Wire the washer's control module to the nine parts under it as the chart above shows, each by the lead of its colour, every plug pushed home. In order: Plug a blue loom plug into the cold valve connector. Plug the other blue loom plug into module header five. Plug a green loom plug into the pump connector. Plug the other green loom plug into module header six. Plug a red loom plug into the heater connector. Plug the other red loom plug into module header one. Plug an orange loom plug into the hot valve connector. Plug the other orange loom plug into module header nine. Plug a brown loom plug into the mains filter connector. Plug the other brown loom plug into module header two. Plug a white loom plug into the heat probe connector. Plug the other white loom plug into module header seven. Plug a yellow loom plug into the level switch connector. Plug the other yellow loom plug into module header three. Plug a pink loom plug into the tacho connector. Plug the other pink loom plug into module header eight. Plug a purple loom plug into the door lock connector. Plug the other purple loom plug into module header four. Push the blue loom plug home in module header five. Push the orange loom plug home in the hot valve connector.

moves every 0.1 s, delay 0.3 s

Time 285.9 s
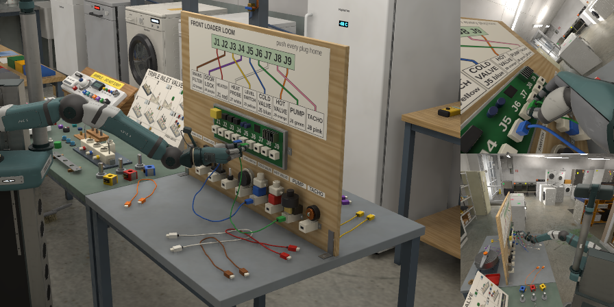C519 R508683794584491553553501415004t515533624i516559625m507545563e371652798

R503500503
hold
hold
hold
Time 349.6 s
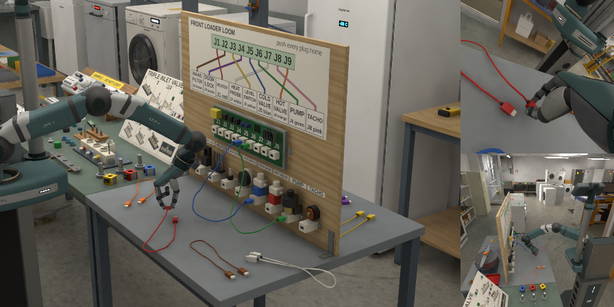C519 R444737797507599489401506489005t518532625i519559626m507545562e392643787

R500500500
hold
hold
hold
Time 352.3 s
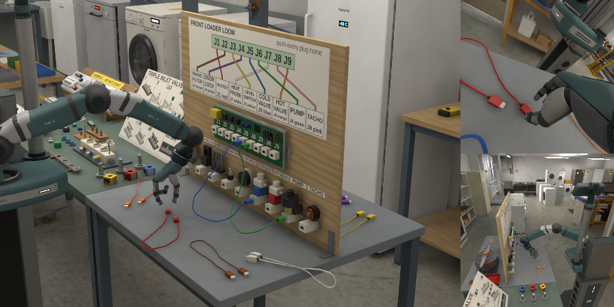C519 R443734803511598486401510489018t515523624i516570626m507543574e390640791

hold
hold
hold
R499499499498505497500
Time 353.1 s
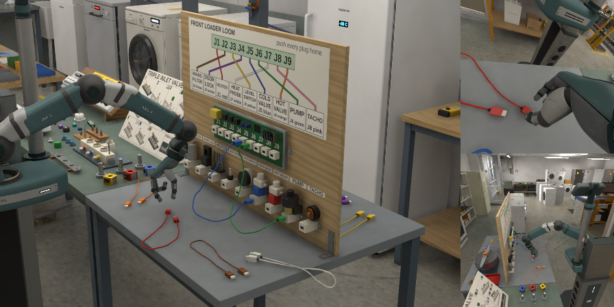C519 R442731802521594474403524509018t515523624i516570626m507543574e387633790

R498496500496525487500
R499496500497526487500
R499496499498526487500
R499495499499527488500
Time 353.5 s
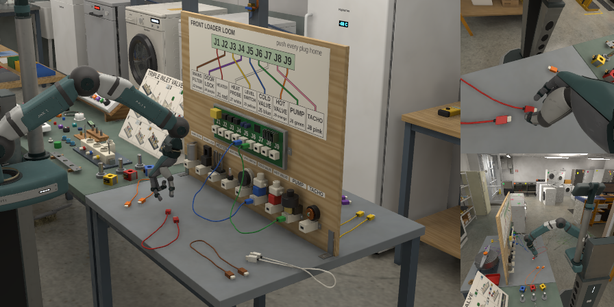C519 R442730802527588461415541534018t515523624i516570626m507543574e383626790

R499495499500527489500
R500495499501527489500
R500496498502527489500
R499496498503527490500
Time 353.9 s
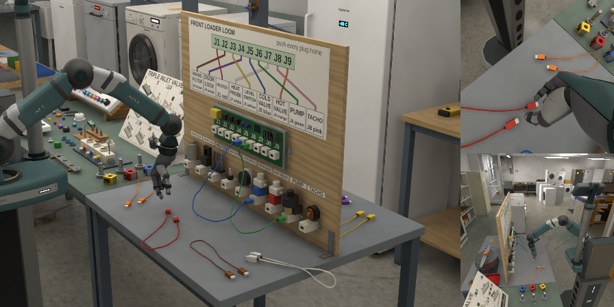C519 R441727802523581446448557564018t515523624i516570626m507543574e379620788

R499495499504527490500
R500495499505527490500
R500495498506527491500
R500495498507527491500
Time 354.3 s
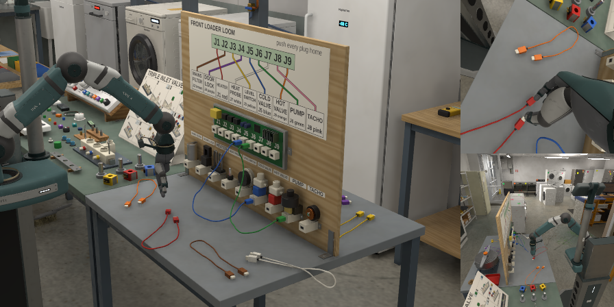C519 R440726801512580441487560579018t515523624i516570626m507543574e375615786

R499495498508527492500
R499495498508526492500
R499495497509526492500
R499495497510526492500
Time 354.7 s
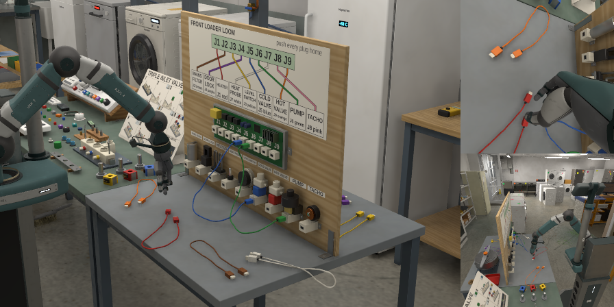C519 R440724801500584446529551581018t515523624i516570626m507543574e370609783

R499494497511526493500
R499494497512526493500
R498495496513525493500
R498495496513525493500
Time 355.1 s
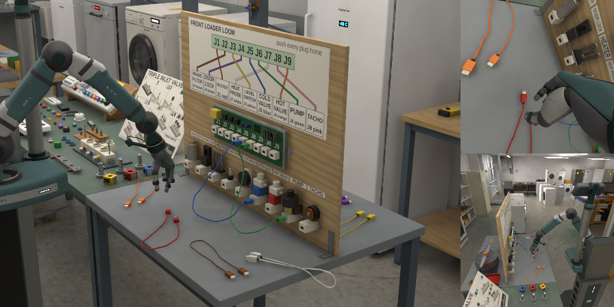C519 R440722800493591458560537571018t515523624i516570626m507543574e365605780

R498495496514524494500
R498496496515524494500
R498496496515522494500
R498496496513518495500
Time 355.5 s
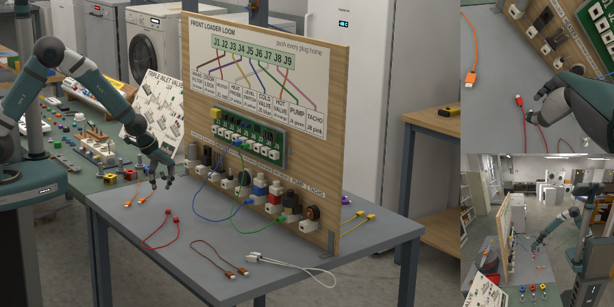C519 R439720799491598480586518547018t515523624i516570626m507543574e360601777

R498497496510513496500
R499499498505507498500
hold
R501500500500500500500
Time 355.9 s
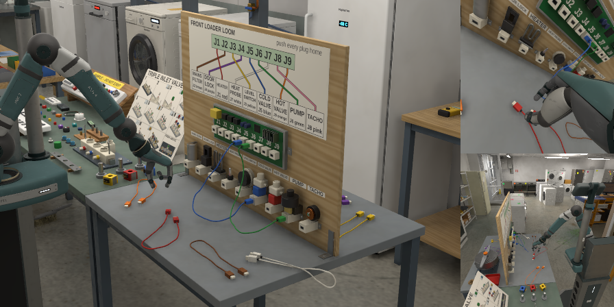C519 R438718799498600505599502516018t515523624i516570626m507543574e357598775

hold
R500498500
R499486500
R499472500501501500500
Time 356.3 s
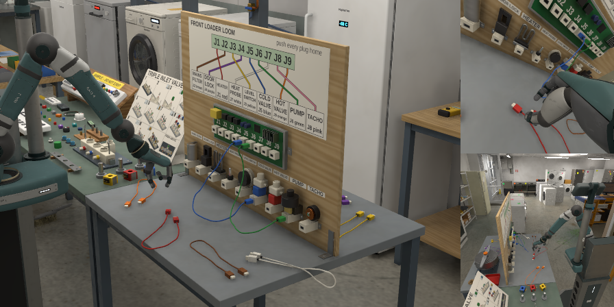C519 R438718799499600508599500513018t515523624i516570626m507543574e356598774

R497462500506508498500
R495459501513514497500
R494470501517518497500
R494483501519520497500
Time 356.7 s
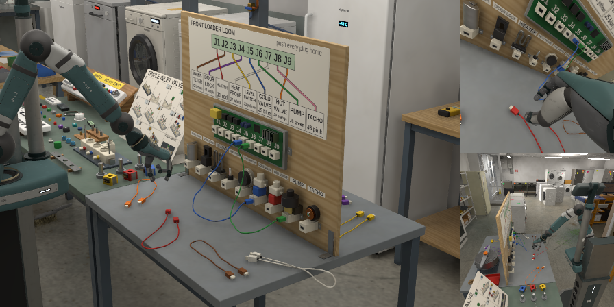C519 R438710799500600510599499510018t515523624i516570626m507543574e352595773

R494489502521520496500
R493489502522519496500
R492489502522518497500
R492490502523518497500
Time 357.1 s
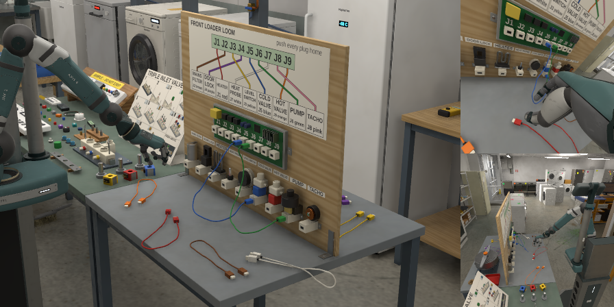C519 R436698800511593534598495482018t515523624i516570626m507543574e340590770

R492490502524517497500
R493491502523515497500
R494492502519512498500
R496495502514508498500
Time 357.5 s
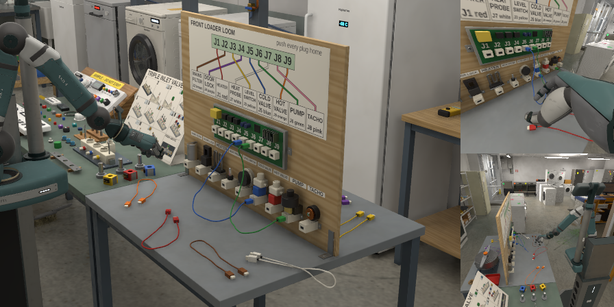C519 R433693802529576557589500454018t515523624i516570626m507543574e335589769

R498497501508504499500
hold
hold
hold
